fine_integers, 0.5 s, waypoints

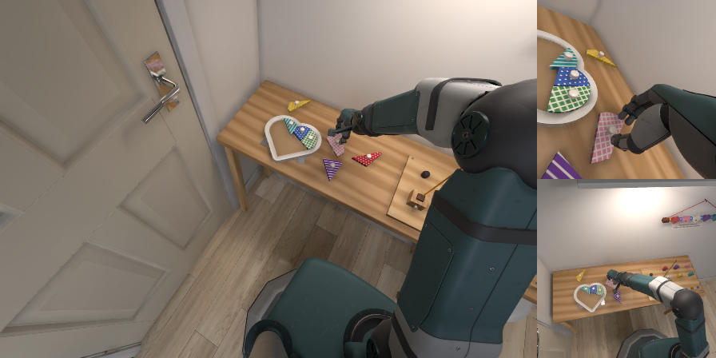R 530 314 49, 0 0 -100, 85 53 0, 27, tips 15 26 124, 24 68 125, 6 68 125. Camera -9 211 689, 37 28 -89, 59 -80 0
53046,31400,4898,15156,27488,42,2679,1529,2597,12447,2420,6760,12541,626,6793,12514

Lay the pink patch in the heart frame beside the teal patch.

52679,31950,2728,15035,27553,40,893,1537,3429,12451,2425,5810,12551,624,5817,12519
